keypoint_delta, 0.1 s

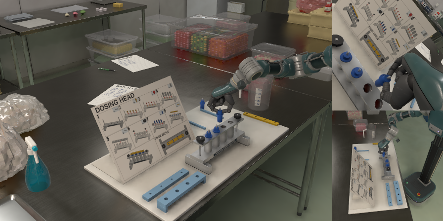R 208 685 1321, 0 100 0, -95 0 32, 5, tips 18 32 107, 18 59 108, 7 45 63, -10 43 56, -22 42 51. Base. Camera 861, -1 45 89, 100 1 0

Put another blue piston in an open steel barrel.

R512500477498501500507501496t500506496i501490495m500499500r500499501l501499501 B500500500
